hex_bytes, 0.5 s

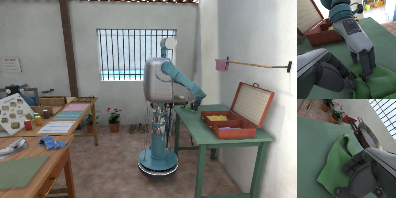R 521 655 1877, 9 99 5, -48 0 88, 40, tips 15 19 124, 21 74 125, 4 74 126. L 546 632 1935, -41 89 -19, -43 0 90, 0, tips 15 -37 126, 20 -52 126, 2 -50 126. Base. Camera 682, 0 27 96, 100 0 0

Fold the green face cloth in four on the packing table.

7BB83181C7FE7E979395F80080080080080080080080B7F3800800800800800800FFF800800800800800800800800800800800800
